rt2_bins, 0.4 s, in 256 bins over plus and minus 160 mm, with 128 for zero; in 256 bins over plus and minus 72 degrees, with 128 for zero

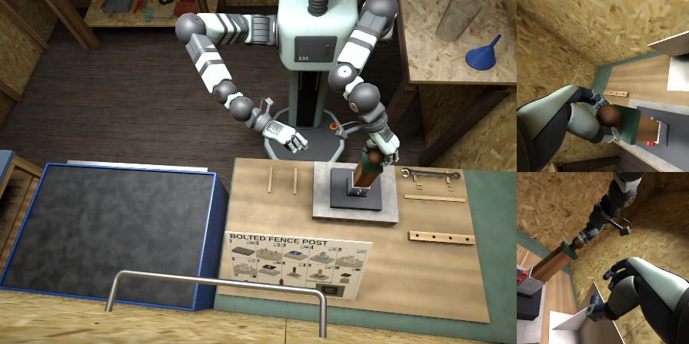R 564 -43 356, 31 53 -79, 39 68 62, 20, tips 14 17 90, 14 62 92, 5 36 62, -8 34 56. L 579 173 363, 0 0 -100, -57 -82 1, 39, tips 12 -12 105, 20 -63 105, 5 -64 105, -8 -34 55. Base. Camera 960 -54 1136, -38 -12 -92, -9 99 -9

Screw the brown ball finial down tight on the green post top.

0 127 129 129 128 128 128 193 128 128 128 128 128 128 128 128 128 128 128 128 127 129 129 128 127 53 192 129 110 122 127 138 126 128 138 125 128 128 126 128 128 128
